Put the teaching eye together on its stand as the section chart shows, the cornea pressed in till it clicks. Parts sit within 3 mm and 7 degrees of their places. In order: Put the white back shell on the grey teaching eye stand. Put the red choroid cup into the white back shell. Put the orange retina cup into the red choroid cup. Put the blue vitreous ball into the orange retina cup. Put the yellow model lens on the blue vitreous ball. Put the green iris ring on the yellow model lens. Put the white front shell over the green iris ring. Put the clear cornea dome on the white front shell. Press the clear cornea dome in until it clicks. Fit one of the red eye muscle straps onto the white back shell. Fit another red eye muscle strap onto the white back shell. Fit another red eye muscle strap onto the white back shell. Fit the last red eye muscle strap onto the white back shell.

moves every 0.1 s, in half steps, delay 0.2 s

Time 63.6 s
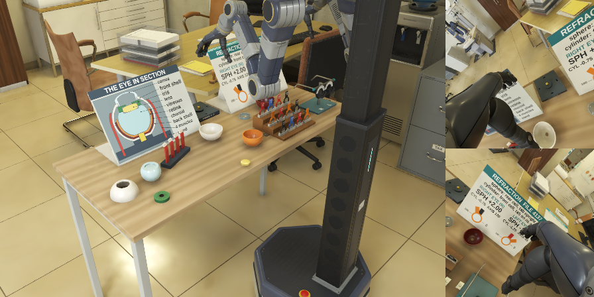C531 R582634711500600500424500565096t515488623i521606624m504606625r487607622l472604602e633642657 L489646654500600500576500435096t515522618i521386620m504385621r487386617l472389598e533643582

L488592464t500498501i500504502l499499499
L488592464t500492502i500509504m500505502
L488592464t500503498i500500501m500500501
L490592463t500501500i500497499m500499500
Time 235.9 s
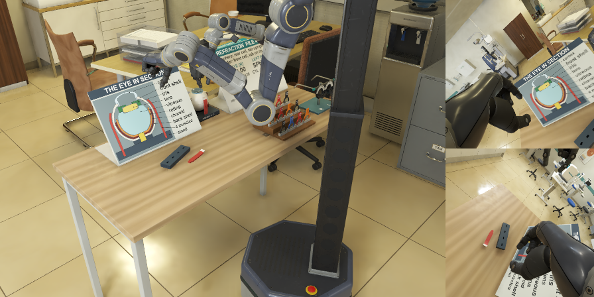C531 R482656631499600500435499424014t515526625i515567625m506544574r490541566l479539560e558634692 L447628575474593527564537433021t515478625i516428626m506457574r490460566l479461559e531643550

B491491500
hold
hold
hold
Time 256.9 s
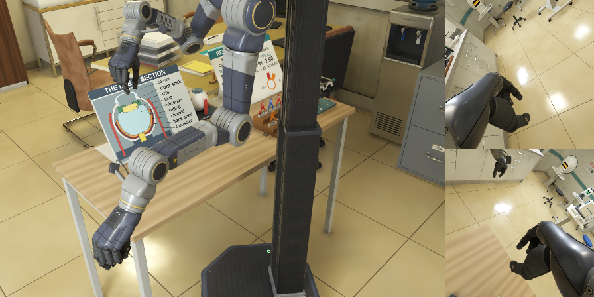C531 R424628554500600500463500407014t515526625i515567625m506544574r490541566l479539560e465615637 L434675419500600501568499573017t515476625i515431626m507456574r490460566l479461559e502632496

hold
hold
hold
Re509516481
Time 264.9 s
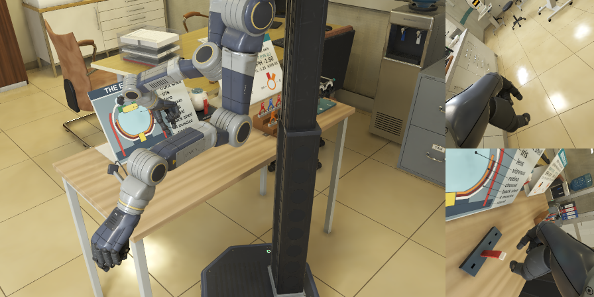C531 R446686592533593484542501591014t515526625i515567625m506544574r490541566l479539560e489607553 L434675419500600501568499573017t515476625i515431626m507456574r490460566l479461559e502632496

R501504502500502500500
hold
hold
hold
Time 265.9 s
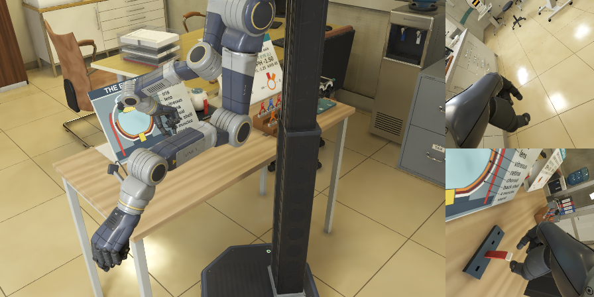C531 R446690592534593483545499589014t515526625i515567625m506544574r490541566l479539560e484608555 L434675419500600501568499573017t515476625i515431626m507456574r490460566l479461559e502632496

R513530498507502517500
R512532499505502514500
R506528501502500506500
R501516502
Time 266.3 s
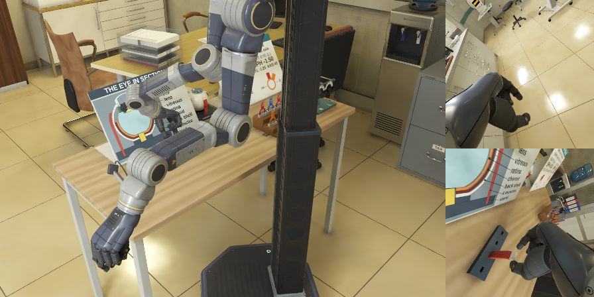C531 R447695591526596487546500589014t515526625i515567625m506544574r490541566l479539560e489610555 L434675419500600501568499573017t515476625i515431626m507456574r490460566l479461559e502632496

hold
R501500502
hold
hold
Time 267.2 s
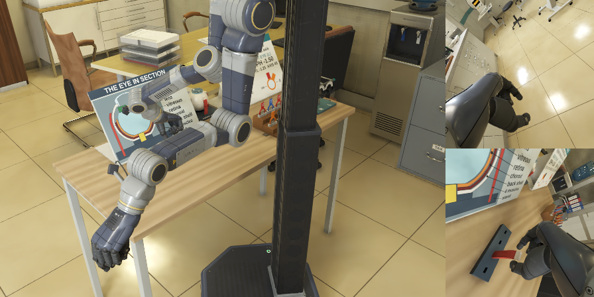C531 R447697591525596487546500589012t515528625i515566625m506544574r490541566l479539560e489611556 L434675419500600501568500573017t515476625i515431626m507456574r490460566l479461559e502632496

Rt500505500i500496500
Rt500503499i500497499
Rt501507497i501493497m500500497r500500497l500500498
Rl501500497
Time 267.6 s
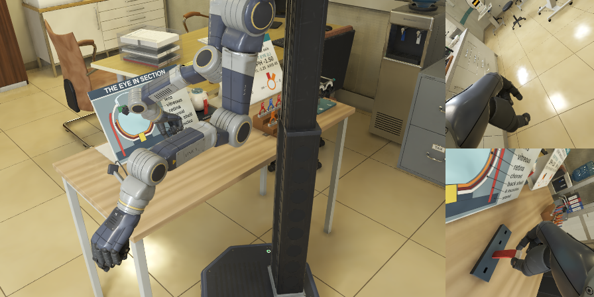C531 R447697591526596487546500589005t515533625i515563626m506544574r490541566l479539560e489611556 L434675419500600501568499573017t515476625i515431626m507456574r490460566l479461559e502632496

Rt501508498i501493499m500500497r500500497
Ri501493499m500500497r499500497l501501497
Rm500500497
Rm500500497r500500497l500500498
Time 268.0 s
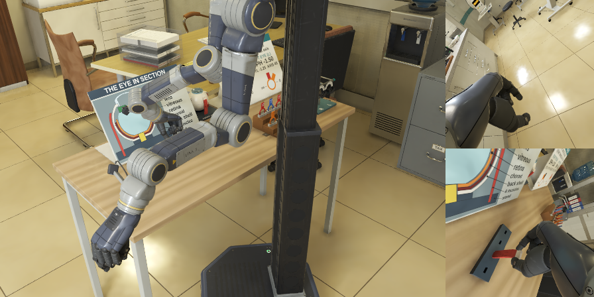C531 R447697591525596487546500589005t515533624i515562625m507544571r491540563l479539557e489611556 L434675419500600501568499573017t515476625i515431626m507456574r490460566l479461559e502632496

Rm500500497r500501497l500500498
hold
Rm500500497r500501498l500501498
hold
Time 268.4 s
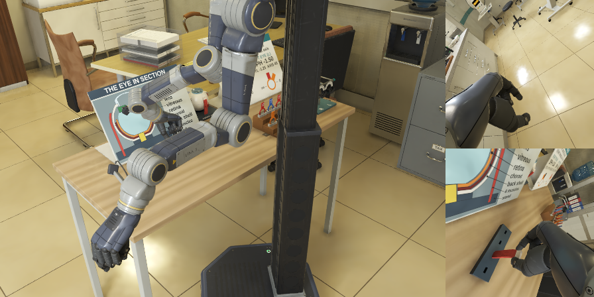C531 R447697591526596487546500589005t515534624i515562626m507544567r490541559l479540554e489611556 L434675419500600501568499573017t515476625i515431626m507456574r490460566l479461559e502632496

hold
R504494502
R504490502
R503486500
R501484502
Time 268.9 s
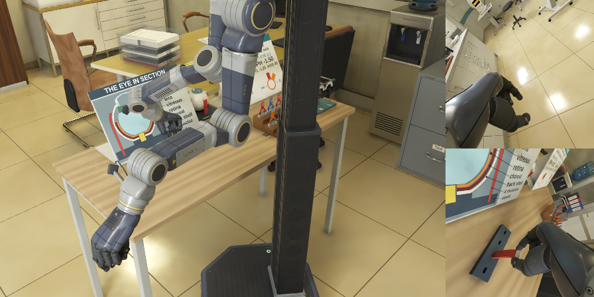C531 R447696591525596487546500589005t515534624i515562626m507544564r490542558l478541552e490610556 L434675419500600501568499573017t515476625i515431626m507456574r490460566l479461559e502632496

R501482502
R501482502
R504480502
R504478502
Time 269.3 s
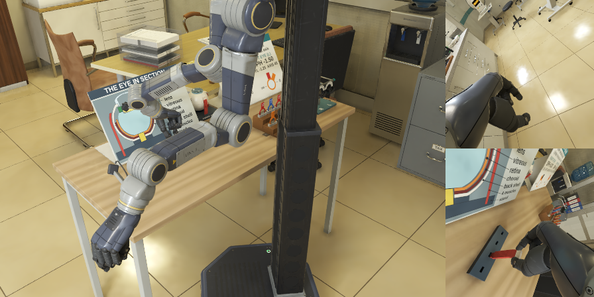C531 R447693591525596487546500589005t515534624i515562626m507544564r490542558l478541552e491609554 L434675419500600501568499573017t515476625i515431626m507456574r490460566l479461559e502632496

hold
R501496502
hold
hold
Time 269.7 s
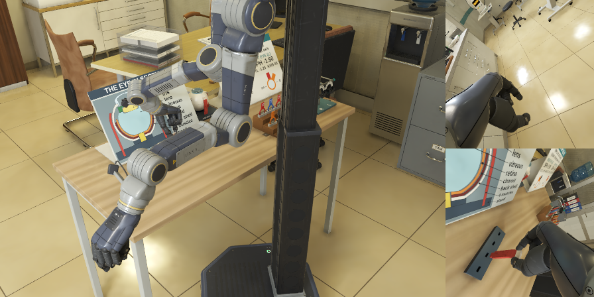C531 R448690591525596487546500589005t515534624i515562626m507544564r490542558l478541552e492609554 L434675419500600501568499573017t515476625i515431626m507456574r490460566l479461559e502632496

R503486518
R505472534500502500500e498494494
R507466547500504500500e494494495
R508460561500506500500
R507454577500506500500
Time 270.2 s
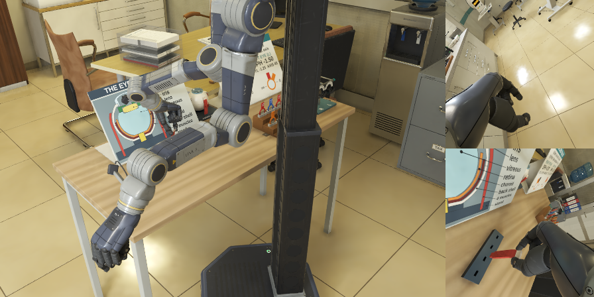C531 R448686596525596487547500589005t515534624i515562626m507544564r490542558l478541552e491608553 L434675419500600501568499573017t515476625i515431626m507456574r490460566l479461559e502633496

R510452587500506497500
R510450592500506497500
R510450592499506498500e461504518
R509450590499506498500e455502523
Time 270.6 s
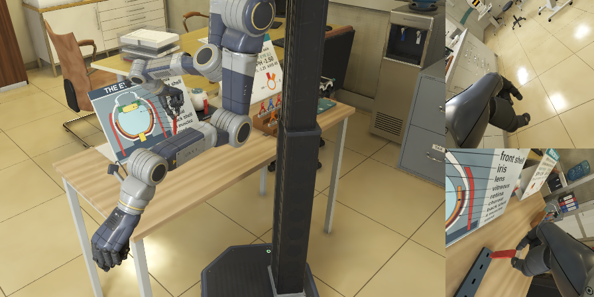C531 R449677610526596486550500586005t515534624i515562626m507544564r490542558l478541552e488609554 L434675419500600501568499573017t515476625i515431626m507456574r490460566l479461559e502633496

R509450590502506499500e452504530
R510450592502506499500e449506535
R510450592502506499500e442504540
R510450592502506499500
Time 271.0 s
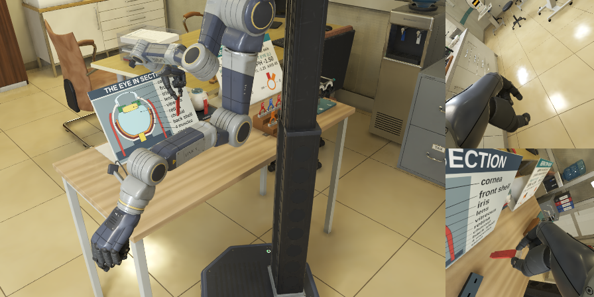C531 R451665632526595484555499584005t515534624i515562626m507544564r490542558l478541552e476610562 L434675419500600501568499573017t515476625i515431626m507456574r490460566l479461559e502632496

R509452590500506500500
R509452590500506500500
R510454592502506499500e436486562
R510464595502506499500e439482569
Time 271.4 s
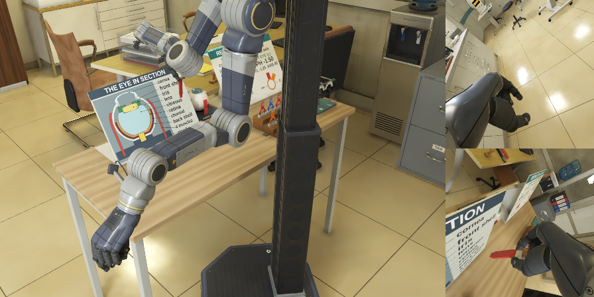C531 R453653652526595482559499581005t515534624i515562626m507544564r490542558l478541552e462610574 L434675419500600501568500573017t515476625i515431626m507456574r490460566l479461559e502633496

R508478598502506499500e446484579
R507504597502506499500e457490584
R504530594502506499500e470496584
R502556583502506499500e484500579
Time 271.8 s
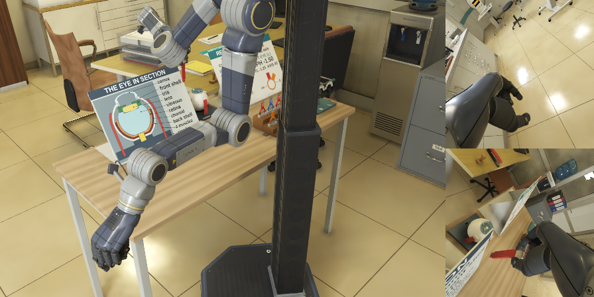C531 R454647671527595481562498578005t515534624i515562626m507544564r490542558l478541552e452607586 L434675419500600501568500573017t515476625i515431626m507456574r490460566l479461559e502632496

R498572571502506499500
R498582561502506499500
R497586554503506500500
R498590551503506500500
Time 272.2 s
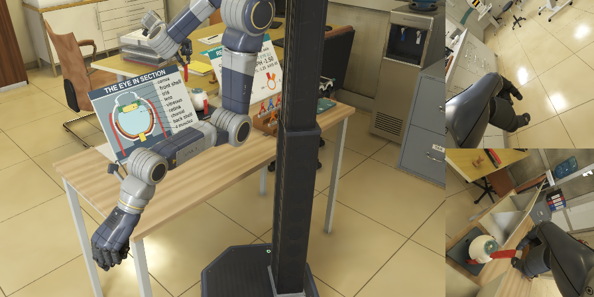C531 R455657689528594480566497575005t515534624i515562626m507544564r490542558l478541552e447606604 L434675419500600501568500573017t515476625i515431626m507456574r490460566l479461559e502632496

R498590548500506500500
R499584536500506500500
R501576522503504500500
R508562501
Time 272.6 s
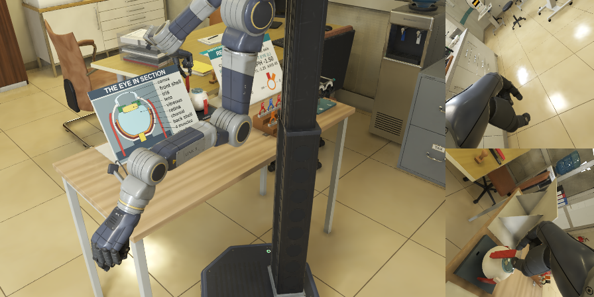C531 R454679702528593478570496571005t515534624i515562626m507544564r490542558l478541552e452607627 L434675419500600501568499573017t515476625i515431626m507456574r490460566l479461559e502632496

R515546487501502502500
R511524487
hold
hold
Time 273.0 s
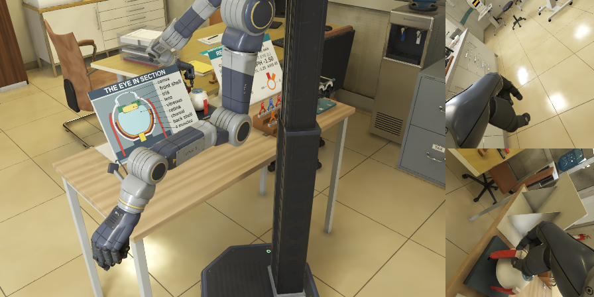C531 R455691703528594479571495570005t515534624i515562626m507544564r490542558l478541552e455609632 L434675419500600500568500573017t515476625i515431626m507456574r490460566l479461559e502632496

hold
hold
Rt500507498i501492497r500501499
R503498498
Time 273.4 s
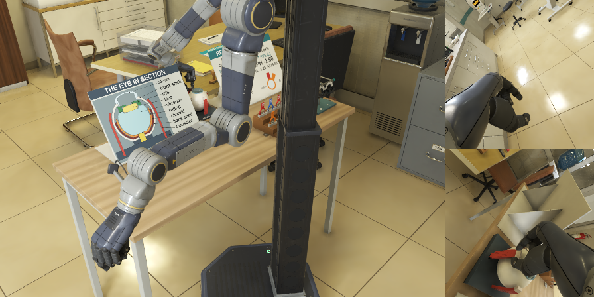C531 R456692703527594479571495570005t515534624i515562626m507544564r490542558l478541552e456610632 L434675419500600501568500573017t515476625i515431626m507456574r490460566l479461559e502632496

R504498495
R502498496
hold
hold
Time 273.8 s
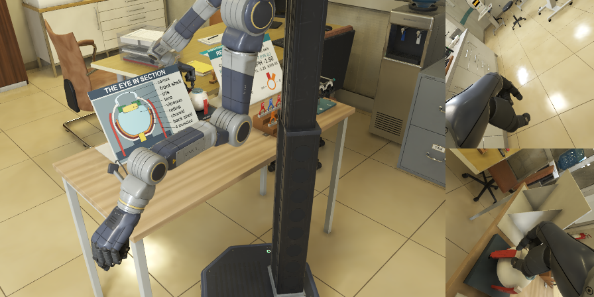C531 R456692702527594479571495570005t515533625i515562625m507544564r490542557l478541552e456610631 L434675419500600501568500573017t515476625i515431626m507456574r490460566l479461559e502632496

hold
R504502499497506502500
R506506498495510504500
R506508498495508504500
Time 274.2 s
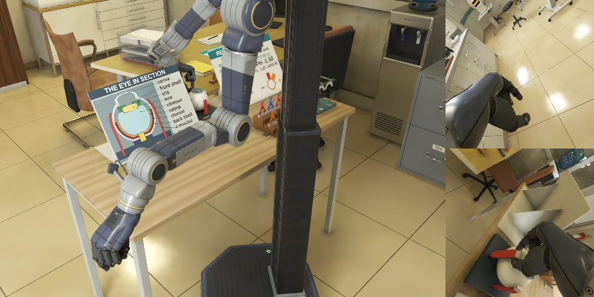C531 R456692702526594477573496569005t515533625i515562625m507544564r490542557l478541552e456609632 L434675419500600501568500573017t515476625i515431626m507456574r490460566l479461559e502632496

R504506499
R503504500500500500500
R500504500
hold
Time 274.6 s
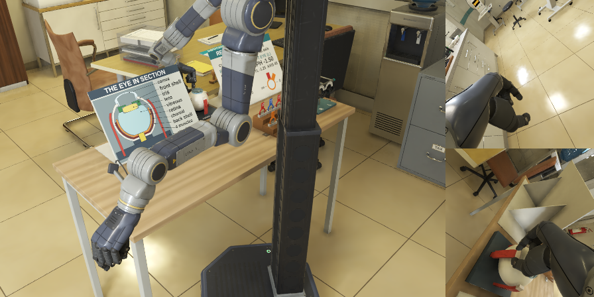C531 R456694702524594474575499566005t515533625i515562625m507544564r490542557l478541552e456609635 L434675419500600501568500573017t515476625i515431626m507456574r490460566l479461559e502632496

hold
hold
R503504498
R503508498
R502508499
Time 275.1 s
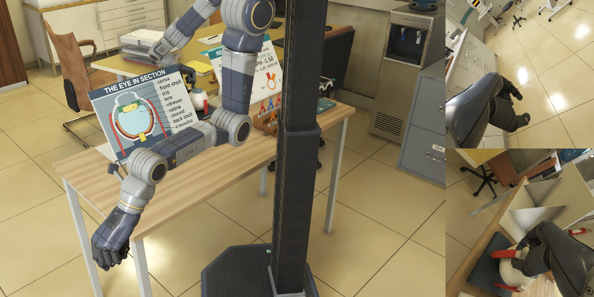C531 R456694702525594475575498566005t515533625i515562625m507544564r490542557l478541552e457609636 L434675419500600501568500573017t515476625i515431626m507456574r490460566l479461559e502632496

R502506499
hold
hold
hold
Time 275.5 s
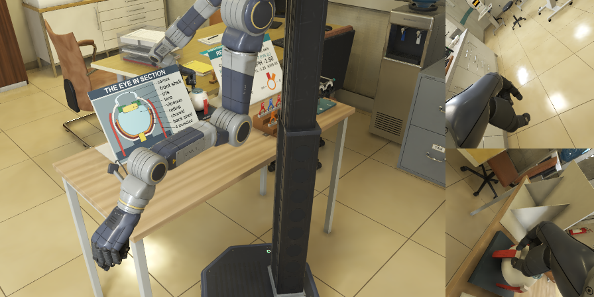C531 R456696702525594475575498566005t515533625i515562625m507544564r490542557l478541552e458609638 L434675419500600501568500573017t515476625i515431626m507456574r490460566l479461559e502632496

Rt500504499i500496499
Rt500499500i500499500
Rt500498500i500502500
Rt500498500i500503500
Rt500497500i500504500
Rt500491500i500508500m500500502r500499502l500500502
Rt500489500i500509500
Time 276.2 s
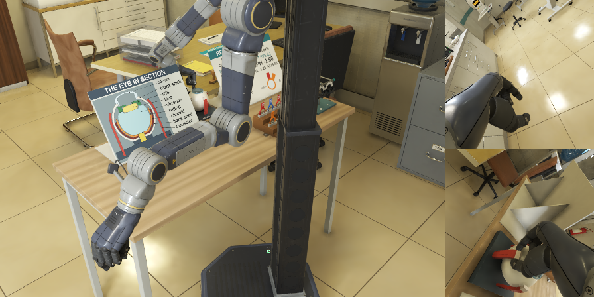C531 R456696702525594475575498566009t515531625i515564625m507544564r490542557l478541552e458609637 L434675419500600501568500573017t515476625i515431626m507456574r490460566l479461559e502632496

Rm500500506r500499506l500499505
Rm500500506r500499505
Rm499500506r500500504l500500503
Rl500500502
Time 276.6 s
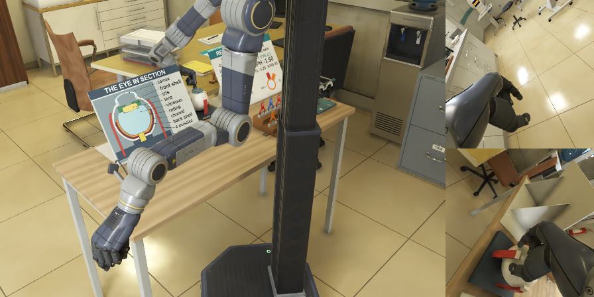C531 R456696702525594475575498566024t515520625i515574625m507544569r490541562l478540556e458609637 L434675419500600501568500573017t515476625i515431626m507456574r490460566l479461559e502632496

Rm500500502r500500502
hold
Rm500500501l501499501
hold
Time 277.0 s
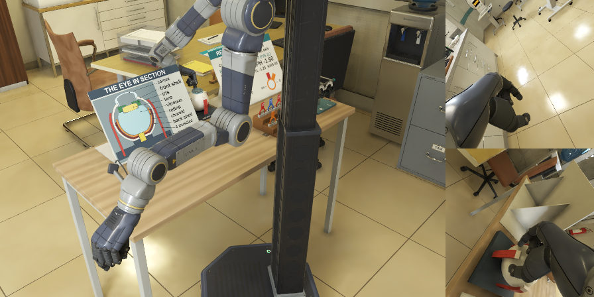C531 R456696702525594475575498566025t515519625i515574625m506544574r490541565l478540559e458609637 L434675419500600501568500573017t515476625i515431626m507456574r490460566l479461559e502632496

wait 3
R503488500
R503472500e481494477
R502456499502500503500
R502440496508500507500
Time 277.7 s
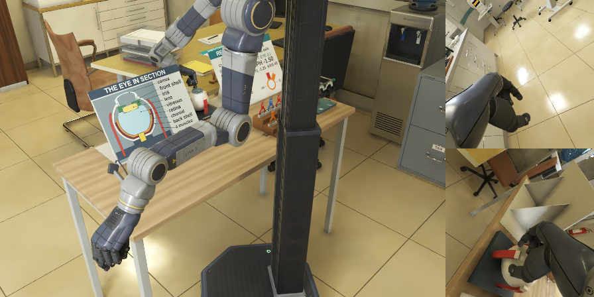C531 R456695702525594475575498566025t515519625i515574625m506544574r490541565l479539560e458609637 L434675419500600501568500573017t515476625i515431626m507456574r490460566l479461559e502632496

R504424495511500512500
R506412495516500515500
R508404497519500519500e481494427
R508402497519500519500e481488437
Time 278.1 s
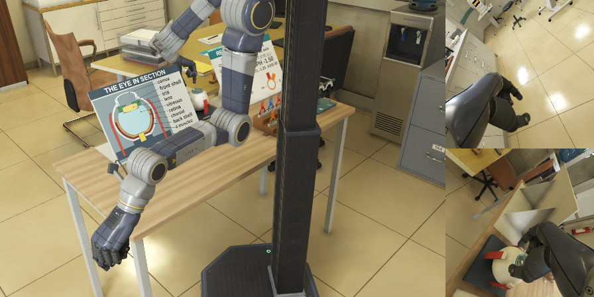C531 R456680702518597481575499566025t515519625i515574625m506544574r490541566l479539560e451609619 L434675419500600500568500573017t515476625i515431626m507456574r490460566l479461559e502632496

R506406498520500517500e487488448
R506412498519500516500e489490458
R506434498512500513500
R504470499
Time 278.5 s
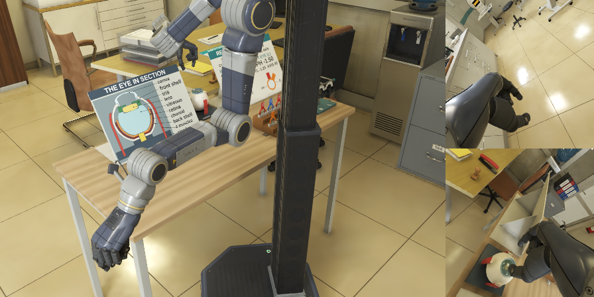C531 R456659702504600496574500567025t515519625i515574625m506544574r490541566l479539560e448606607 L434675419500600501568500573017t515476625i515431626m507456574r490460566l479461559e502632496

hold
hold
hold
hold
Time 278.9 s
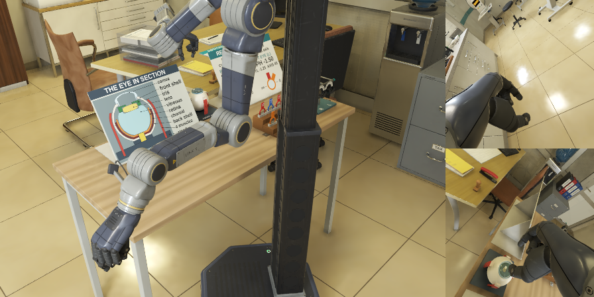C531 R456653702500600500574501567025t515519625i515574625m506544574r490541566l479539560e447606605 L434675419500600501568500573017t515476625i515431626m507456574r490460566l479461559e502633496

R502500499
hold
hold
hold
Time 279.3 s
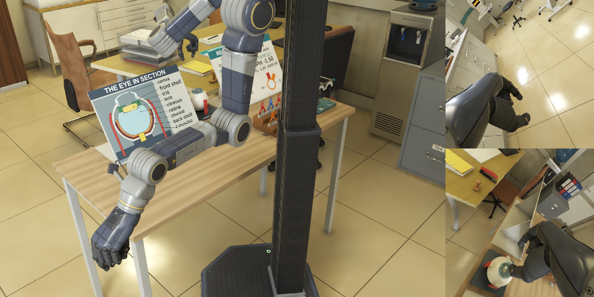C531 R456654702500600500575500567025t515519625i515574625m506544574r490541566l479539560e447606605 L434675419500600501568500573017t515476625i515431626m507456574r490460566l479461559e502633496

hold
hold
hold
hold
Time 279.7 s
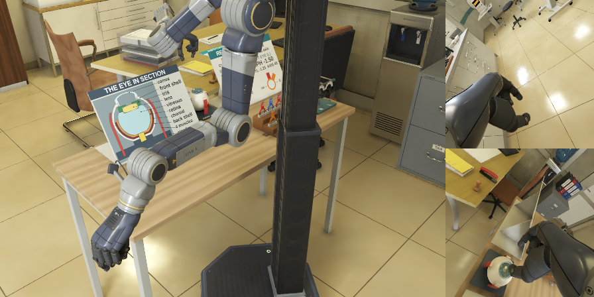C531 R456654702500600500575500567025t515519625i515574625m506544574r490541566l479539560e447606605 L434675419500600501568500573017t515476625i515431626m507456574r490460566l479461559e502633496

done
